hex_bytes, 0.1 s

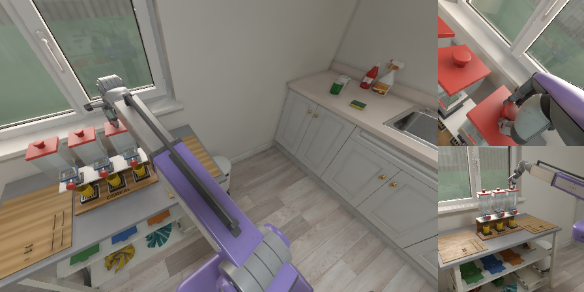R -457 474 615, -5 100 -4, -69 -1 72, 20, tips 17 28 122, 24 63 123, 5 63 122, -8 29 64, -17 31 57. Base. Camera 874, 0 71 71, 100 0 0

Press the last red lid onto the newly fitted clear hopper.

7F8801815800800800F257DE8037FE80680F8008007DE7F1800800800800800800800800800
